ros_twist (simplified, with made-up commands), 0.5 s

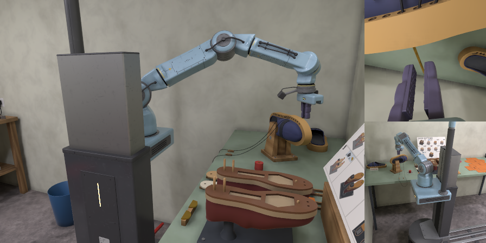R 236 -655 1005, 3 -5 -100, 87 49 0, 12. Base. Camera -826 -557 1222, 90 36 -24, 37 -93 -2

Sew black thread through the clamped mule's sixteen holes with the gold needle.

twist: {linear: {x: -0.026, y: 0.036, z: -0.002}, angular: {x: 0.05, y: 0.02, z: 0.00}}
gripper: {position: 0.012}
cmd_vel: {linear: {x: 0.000, y: 0.000}, angular: {z: 0.000}}
